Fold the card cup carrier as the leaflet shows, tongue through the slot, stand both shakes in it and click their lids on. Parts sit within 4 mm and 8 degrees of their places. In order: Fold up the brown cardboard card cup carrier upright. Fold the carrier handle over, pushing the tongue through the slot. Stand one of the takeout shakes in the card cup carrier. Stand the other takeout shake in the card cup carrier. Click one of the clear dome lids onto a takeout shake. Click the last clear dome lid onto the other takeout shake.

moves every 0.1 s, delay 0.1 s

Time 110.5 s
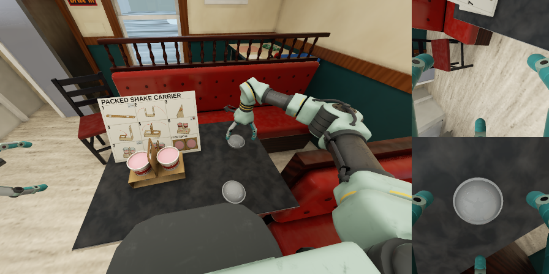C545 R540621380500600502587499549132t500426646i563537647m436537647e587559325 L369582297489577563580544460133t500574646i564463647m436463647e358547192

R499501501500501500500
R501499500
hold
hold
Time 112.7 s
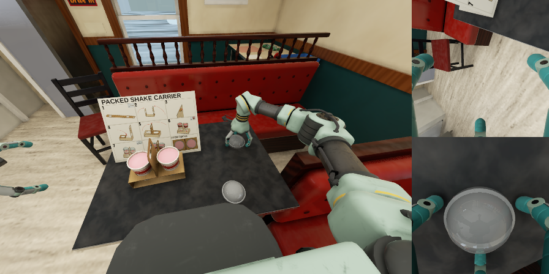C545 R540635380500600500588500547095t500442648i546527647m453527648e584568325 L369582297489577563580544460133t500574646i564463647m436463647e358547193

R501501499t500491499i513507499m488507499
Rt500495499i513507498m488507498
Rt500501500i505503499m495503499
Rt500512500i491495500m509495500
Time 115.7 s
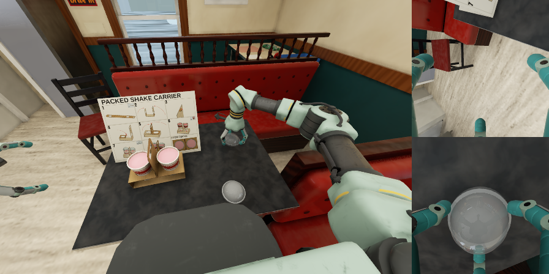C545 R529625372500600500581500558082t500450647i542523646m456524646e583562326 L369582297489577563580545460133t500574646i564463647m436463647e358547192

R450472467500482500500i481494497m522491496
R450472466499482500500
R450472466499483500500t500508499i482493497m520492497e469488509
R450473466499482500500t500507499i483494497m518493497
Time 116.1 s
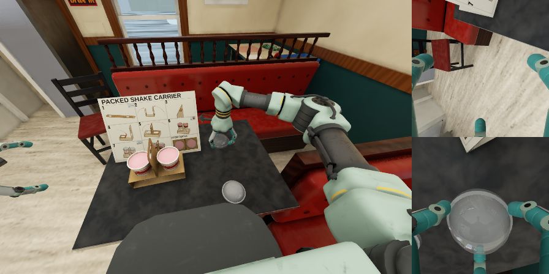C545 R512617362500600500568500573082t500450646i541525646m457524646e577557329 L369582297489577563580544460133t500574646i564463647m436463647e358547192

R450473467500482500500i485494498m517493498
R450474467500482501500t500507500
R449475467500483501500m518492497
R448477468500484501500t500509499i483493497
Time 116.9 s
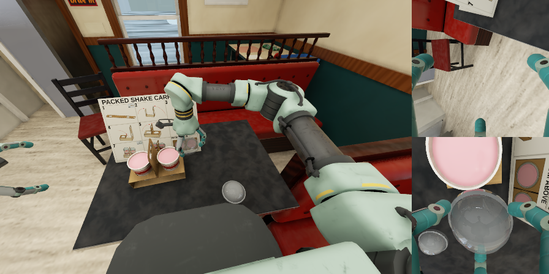C545 R477603341500600500537500593082t500450647i540525646m458525647e550548333 L369582297489577563580545460133t500574646i564463647m436463647e358547193

R449501481500494501500t500512499m521489496e449504493
R460501486500496501500t500510499i481492496m520490496e458502493
R476501491t500509499i482493497m518491497e473504495
Rt500508499i483494497m517492497e486501497
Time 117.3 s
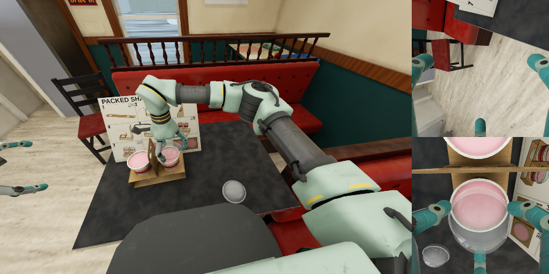C545 R461603335500600500530500595082t500450646i541524646m457524647e533547331 L370581297489577563580544460133t500574646i564463647m436463647e358548193

R498499498t500509499m519492497
Rt500513499i479491496m524490495
Ri477490496m525489495
Rt500514498i476490495
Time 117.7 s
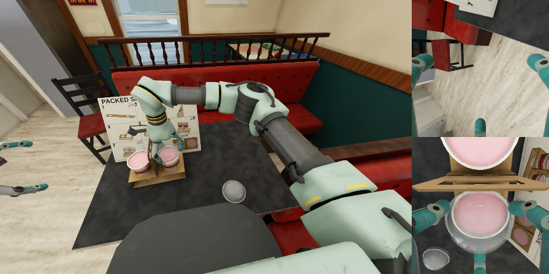C545 R459603335500600500530500596084t500449646i542525646m456524647e530547330 L370581297489577563580545460133t500574646i564463647m436463647e358548193

R501499499
R501501500
R502503500
R502505501
R502506500
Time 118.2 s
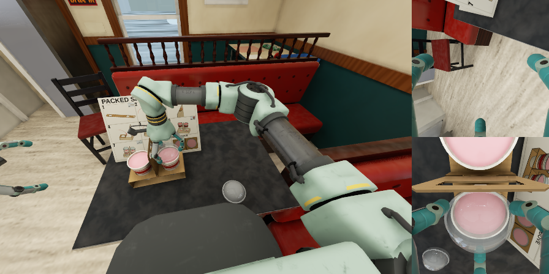C545 R459603335500600500530500596086t500447646i543526647m456524647e530547330 L370581297489577563580544460133t500574646i564463647m436463647e358548193

R501506500
R501505499
R501503499i476487495
R501502499
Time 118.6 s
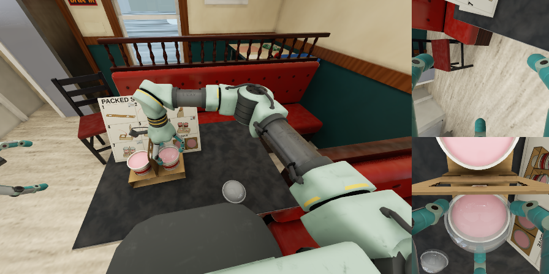C545 R459606335500600500530500595087t500447646i543527647m456525647e530549330 L370581297489577563580544460133t500574646i564463647m436463647e358548193

R501502499500499500500
hold
hold
hold
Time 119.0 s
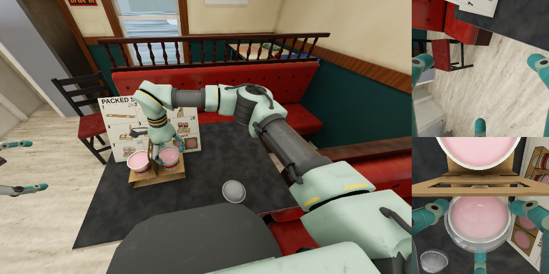C545 R459606335500600500529500596087t500447646i543526647m456525647e530549330 L369581297489577563580545460133t500574646i564463647m436463647e358548193

hold
Rt499513499i483490497m518491497
Rt500504500i494496500m506497500
Rt500499500i501500500m499500500
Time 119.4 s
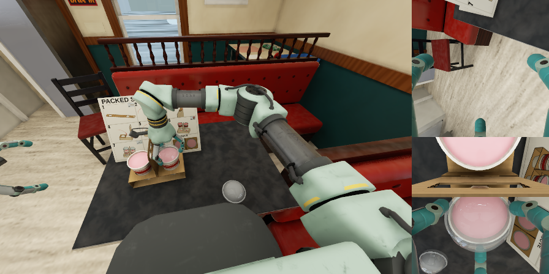C545 R459606335500600500529500596086t500447646i543526646m457525647e530549330 L369581297489577563580544460133t500574646i564463647m436463647e358548193

Rt500498500i502501500m498501500
Rt500497500i503502500m498502500
Rt500496500i503502500m497502500
Rt500494500i508504500m492505500
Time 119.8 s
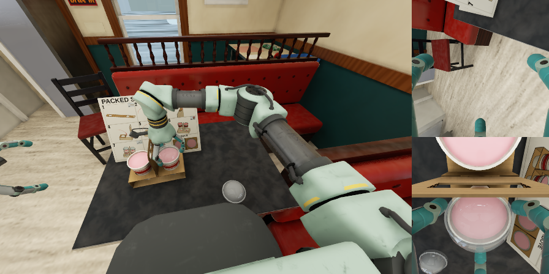C545 R459607335500600500529500596092t500444646i545528646m454527647e530549330 L370581297489577563580544460133t500574646i564463647m436463647e358548193

Rt500496500i507503500m494503500
hold
Ri502500500
hold
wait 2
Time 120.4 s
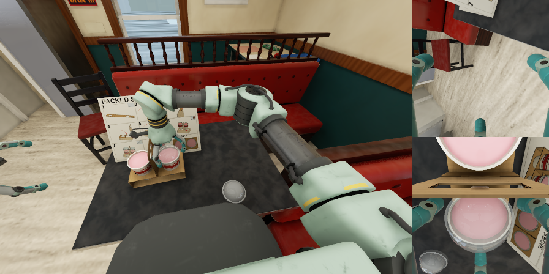C545 R459607335500600500529500596105t500439646i552530647m448530647e530549330 L370581297489577563580545460133t500574646i564463647m436463647e358548193

hold
R502491499t500510500i493496500m507496500
R502484499t500513500i490494500m510494500
R502477498i490494500m510494500
R502476498t500506500i490494499m510494499
R502482498t500503500i490494494m510494494
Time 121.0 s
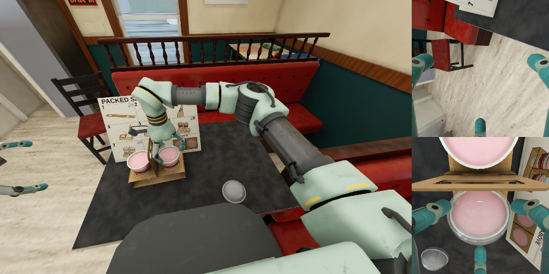C545 R459603335500600500529500596085t500450646i544526647m456525647e530547330 L370581297489577563580544460133t500574646i564463647m436463647e358548193

Rt500504500i490494491m510494491
Rt500510494i494497494m505497494
R501498499t500512490i496497494m504498494
Rt500511492i495497497m504497497
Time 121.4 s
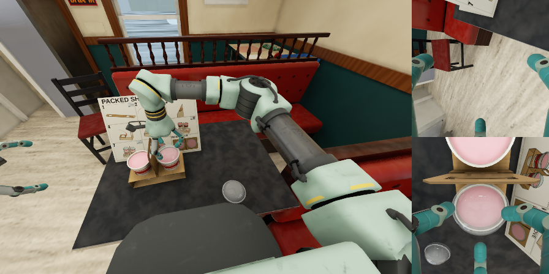C545 R460599335500600500529500596066t500454646i533519640m467519640e530544330 L370581297489577563580545460133t500574646i564463647m436463647e358548193

Rt500513498i482490489m518490489
Rt500499500i499500498m501499498
Rt500499497
Rt500496496
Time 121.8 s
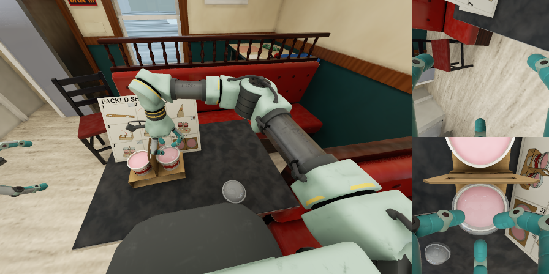C545 R459599335500600500529500596037t500470639i521512632m479512632e530544330 L370581297489577563580544460133t500574646i564463647m436463647e358548193

hold
hold
hold
R501504499
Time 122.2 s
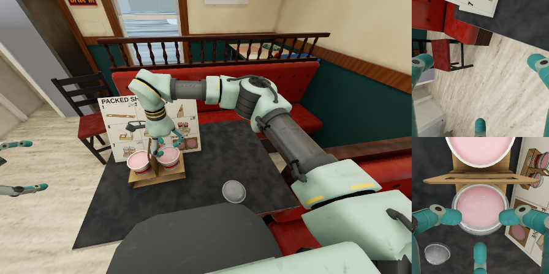C545 R459599335500600500529500596052t500466635i529517635m471517635e530544330 L370581297489577563580544460133t500574646i564463647m436463647e358548193

R501508499e498510500
R501511499e498513500 Le499498502
R502511499
R502509499
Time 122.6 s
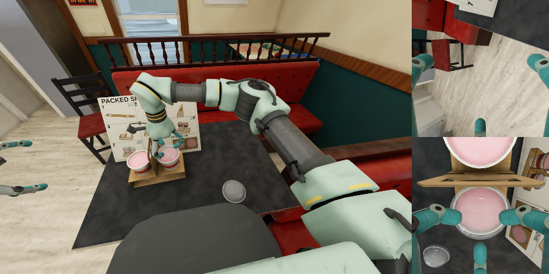C545 R459601335500600500529500596052t500466635i529517635m471517635e530546330 L370581297489577563580544460133t500574646i564463647m436463647e358548193

R502509499
R502510499
R502512499t500501500i500499501
R502514500
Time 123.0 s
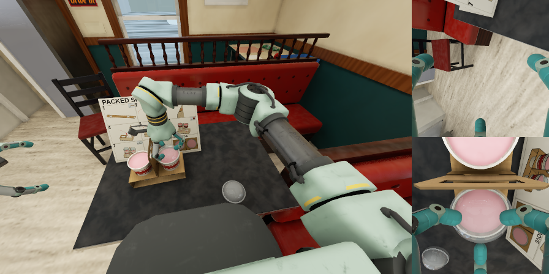C545 R459603335499600500529500596053t500466634i530518634m470517634e530548331 L369582297489577563580545460133t500574646i564463647m436463647e358548193

R502515500 L501499501
Rt500500502
hold
Rm501500502
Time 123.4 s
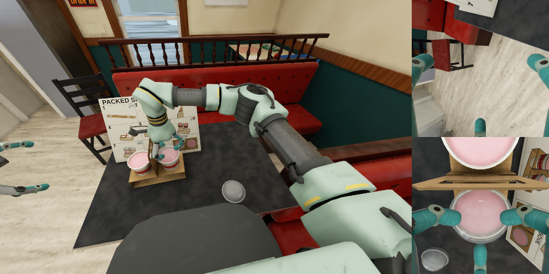C544 R459604336499600501529500596053t500466633i530518634m470517634e530549331 L369582298489577563580545460133t500574646i564463647m436463647e358548194

Rt500501503i499498503
hold
Rm501500503
R502510500t500498506i506502512m494504512 L505497505499500499500
R502503500t500489512i512506515m488507515 L512494513498501497500
R502492500t500478511i523513513m477514513 L522489525497502494500
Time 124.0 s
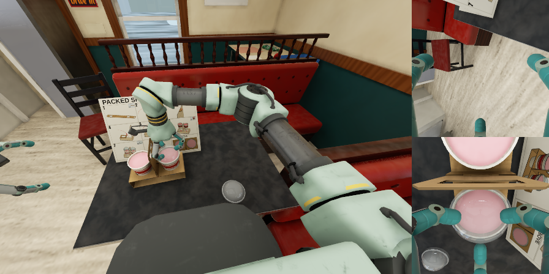C544 R459604336499600500529500596060t500464636i534519640m466519640e530549331 L370582299489577563580544460133t500574646i564463647m436463647e357548195

R503476501t500473507i529517504m470518504 L533484536496504492500
R510458500501500500500t500466501i527516499m473516499 L543479542494505490500
R522450499502501501500t500479500i514509497m486508497 L550477544493505490500
R537456500504501502500t500490500i503502498m497501498e536474503 L554478542492505490500
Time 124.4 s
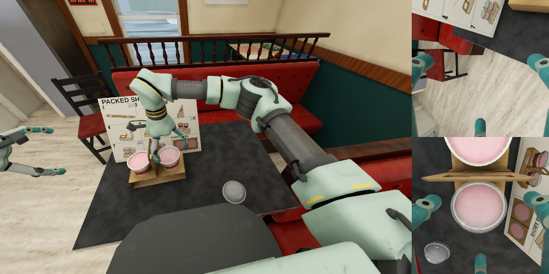C545 R461597335500600500529500596131t500430647i565537648m435538648e531544330 L381577309499581559582534455133t500574646i564463647m436463647e355549209

R553470501507502504500e554486505 L558480541492505491500
R564484501509502505500e567499505 L561483538491505492500
R570491501510502505500m501500500 L563485535491505493500
R572494501511502505500 L565487530491504494500
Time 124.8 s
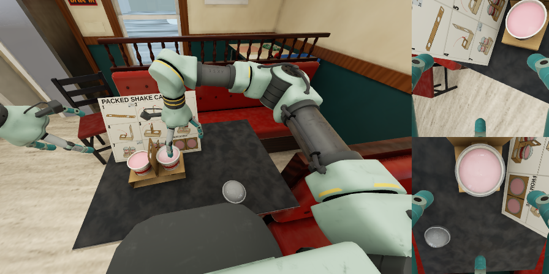C545 R477587336495600508531494595133t500425647i564537647m435537647e547537331 L399571323511586550582520447133t500574646i564463647m436463647e355548237

R571495500511502505500 L566490526491504495500
R571496500511503505500 L568492523490504496500
R571495500511503506500e577509479 L569495520490505497500
R571496500511503506500 L571498516490505497500
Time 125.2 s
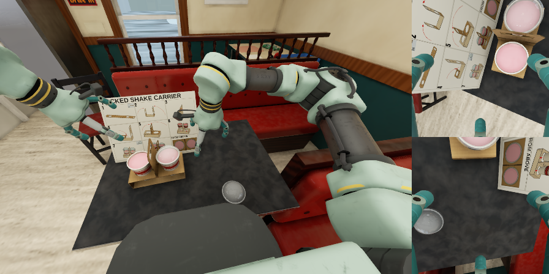C545 R499586337489597521534484593133t500426647i564537647m436537647e572538329 L420569332518590540581509442133t500574646i564463647m436463647e362545261

R571496501511502506500 L572502512490504498500
R571496501511502505500 L572505508491504499500
R571496500510502505500 L572508504491504500500
R571495500510503505500 L571512499491504501500
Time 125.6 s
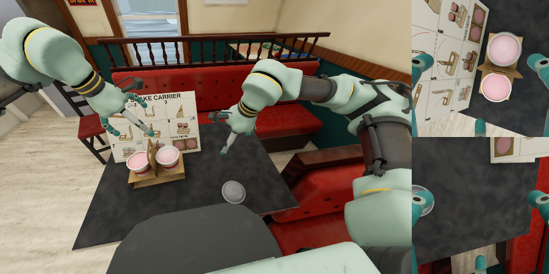C545 R522584338483593533538475589133t500426647i564537647m436537647e598542318 L444570336522593528578501437133t500574646i564463647m436463647e375541280

R570495500511503505500 L570515495491504502500
R570496501511503505500 L568518491492504502500
R570496500511502505500 L567521489492504503500
R570496500511502506500 L566523486493503503500
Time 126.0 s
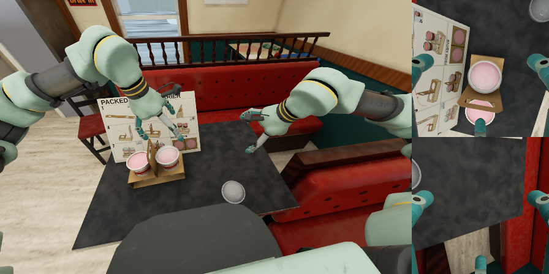C545 R545583340479587545542467584133t500426647i564537647m436537647e621546299 L466575335521596518575496434133t500574646i564463647m436463647e391540295

R570495500511502506500 L564525483493503504500e559512531
R563495500510503505500 L562527479494503504500
R552495500509502504500 L560529476495503505500
R536496500506502503500 L558531472495503505500
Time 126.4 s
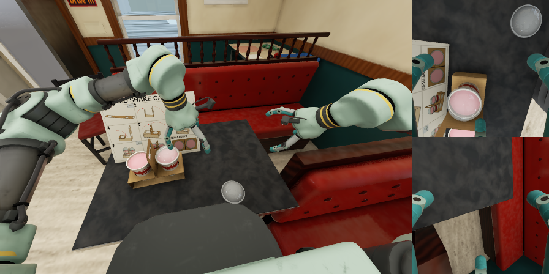C545 R565582340475580554546461580133t500426647i564537647m436537647e637549270 L485583330517598510573494432133t500574646i564463647m436463647e409543306

R519498500504501501500 L556532471496503505500
L554533468496503506500
L553534467496503506500
L551534464497503506500e562519505
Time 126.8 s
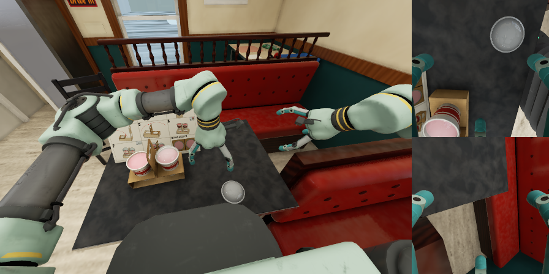C545 R574582341474576559548458577133t500426647i564537647m436537647e640549259 L506595320510599503571495430133t500574646i564463647m436463647e428548312

L549535461498503506500e561521501
R499498498 L543540466499503506500e555525498
L534547477499502505500e547531495
L522550492499501504500
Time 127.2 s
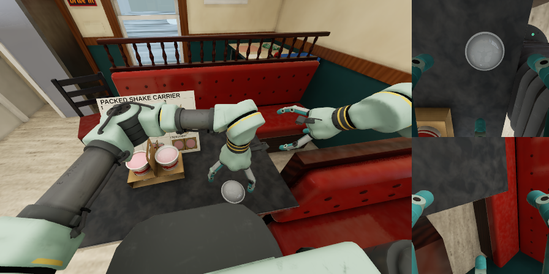C545 R574581341474576559548457576133t500426647i564537647m436537647e639549259 L522607309502600500569499427133t500574646i564463647m436463647e448553313

L510545503
L501533508
L498518506
hold
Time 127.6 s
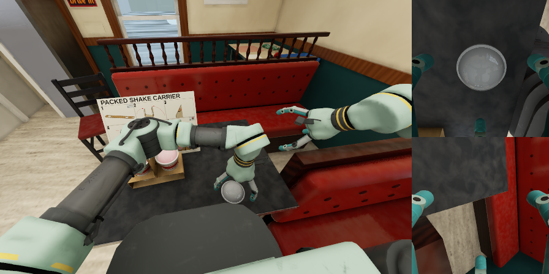C545 R574582341474576559548457577133t500426647i564537647m436537647e639549259 L525622310500600499569500427133t500574646i564463647m436463647e455563312

hold
hold
hold
hold
hold
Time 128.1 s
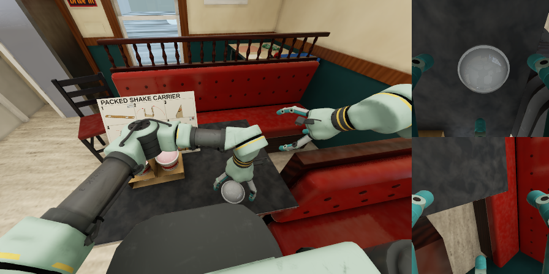C545 R574582341474576559548458577133t500426647i564537647m436537647e640549259 L525623310500600500568500427133t500574646i564463647m436463647e455564312

R498498499
R497498498 L498498498
hold
hold
hold
